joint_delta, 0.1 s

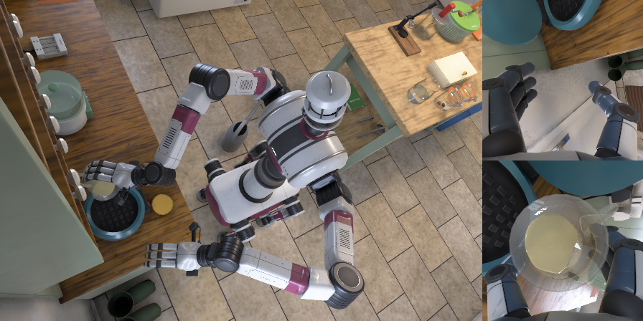R joints 128 2 39 74 84 62 -68, 758 -149 141, 64 -41 -65, 48 -45 76, 90, tips 0 -56 145, 23 47 147, 0 52 147, -23 49 147. L joints 132 43 58 99 -86 -39 29, 688 167 202, 62 -34 -71, -62 34 -71, 80, tips 0 49 145, 23 -48 146, 0 -48 147, -23 -48 147. Torso joints 198. Camera 807 235 1261, -42 -21 -88, -85 45 29

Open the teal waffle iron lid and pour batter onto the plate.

R494470481493483525502485t500528498i500483499m500485500r500483499 L500500500501500500500501t500500501i500500501m500500500r500500500
